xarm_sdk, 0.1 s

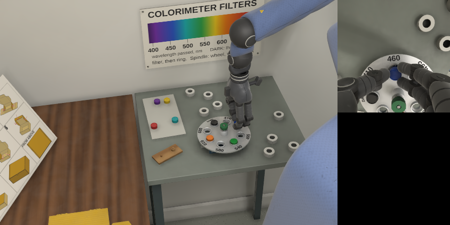R 641 -103 78, 0 0 -100, -99 14 0, 12, tips 0 -18 176, 15 16 178, -15 17 178. Camera -438 681 1226, 69 -33 -64, -47 -88 -5
arm.set_servo_cartesian([641.5, -102.9, 78.1, -179.9, -0.2, -98.0])
arm.set_gripper_position(70)
arm.move_thumb(0.0, -18.3, 176.2)
arm.move_index(15.2, 16.1, 177.8)
arm.move_middle(-15.2, 17.4, 178.0)

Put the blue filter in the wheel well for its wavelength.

arm.set_servo_cartesian([641.4, -103.7, 76.3, -179.9, -0.2, -98.0])
arm.set_gripper_position(0)
arm.move_thumb(0.0, -11.1, 173.7)
arm.move_index(15.2, 11.1, 176.3)
arm.move_middle(-15.2, 10.9, 176.1)
